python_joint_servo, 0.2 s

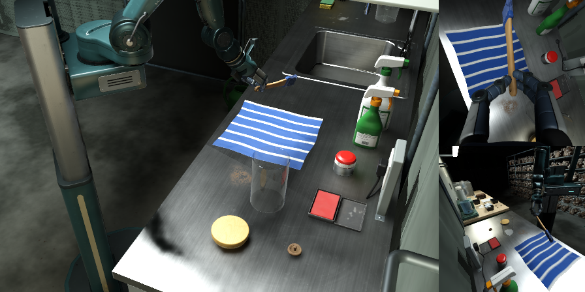R joints 63 -47 27 140 153 25 -109, 471 -177 245, 60 3 -80, 42 -86 28, 1, tips 0 -7 122, 10 8 122, -10 9 123. Torso joints 940. Camera -55 -1186 918, 29 73 -62, 93 -37 0
arm.servo_j([1.092, -0.818, 0.478, 2.447, 2.674, 0.440, -1.894])
arm.gripper.move(0.001)
arm.move_thumb(0.000, -0.007, 0.122)
arm.move_index(0.010, 0.008, 0.122)
arm.move_middle(-0.010, 0.009, 0.123)
torso.move(0.940)

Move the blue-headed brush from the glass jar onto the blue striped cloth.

arm.servo_j([1.118, -0.781, 0.831, 2.340, 2.497, 0.769, -1.624])
arm.gripper.move(0.000)
arm.move_thumb(0.000, 0.007, 0.114)
arm.move_index(0.010, -0.002, 0.118)
arm.move_middle(-0.010, -0.004, 0.117)
